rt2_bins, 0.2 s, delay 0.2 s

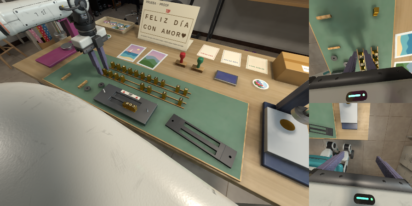R 270 -336 1039, 0 0 -100, 0 -100 0, 128. L 389 522 798, 0 0 -100, 99 12 0, 30. Base. Head 35 53. Camera 131 43 1179, 49 35 -80, 58 -82 0

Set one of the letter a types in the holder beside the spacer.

0 128 128 128 128 128 128 0 128 128 128 128 128 128 239 128 128 128 128 128
